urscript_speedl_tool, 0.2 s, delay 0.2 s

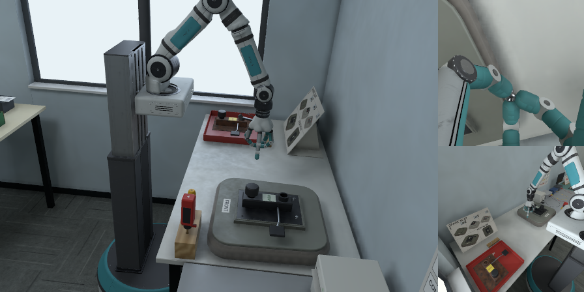R 213 750 1484, 0 100 1, 99 0 15, 8, tips 0 -12 132, 105 -34 135, 7 10 132, -7 10 132, -107 -34 135. Base. Camera 948, 2 45 89, 100 -5 0

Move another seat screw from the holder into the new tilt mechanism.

speedl(in_tool([-0.231, -0.079, 0.000, 0.01, -0.02, 0.18]), a=5)
rq_move(246)
set_thumb([0.000, 0.000, 0.000])
set_index([0.000, 0.000, 0.000])
set_middle([0.000, 0.000, 0.000])
set_ring([0.000, 0.000, 0.000])
set_little([0.000, 0.000, 0.000])
set_base([0.000, 0.000, 0.00])
